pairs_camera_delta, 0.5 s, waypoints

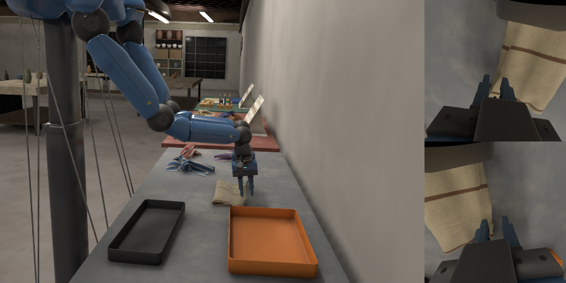R 134 197 1419, 10 97 22, 99 -9 -7, 28. L 142 167 1552, 10 97 21, -99 9 8, 24. Base. Camera 1342, 4 -97 -22

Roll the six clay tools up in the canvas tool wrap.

R: position x=-28 y=-31 z=+20 rotation rx=+0.0 ry=-0.7 rz=+3.1 grip=+30 | L: position x=-20 y=-45 z=+47 rotation rx=+0.0 ry=+0.0 rz=-0.1 grip=+11 | base forward=+0 left=+0 turn_left=+0.0
